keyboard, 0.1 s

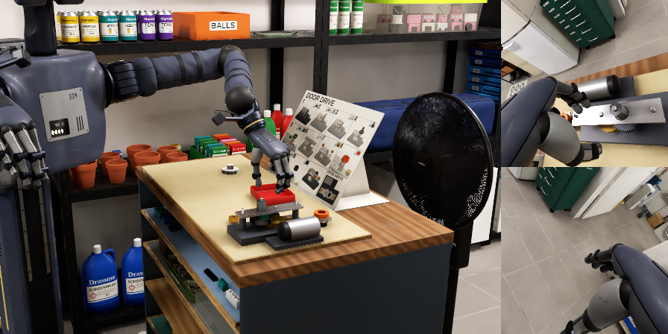R -373 285 910, 0 100 0, 82 0 -58, 96, tips 15 -12 123, 21 106 124, 4 106 125, -13 107 122, -28 104 102. L 47 460 1372, 1 100 2, -78 0 63, 50, tips 15 -14 124, 24 -79 126, 7 -79 126, -10 -40 66, -22 -39 59. Base. Camera 590, 0 29 96, 100 0 0

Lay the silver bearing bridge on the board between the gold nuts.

L> f1 s9 e8
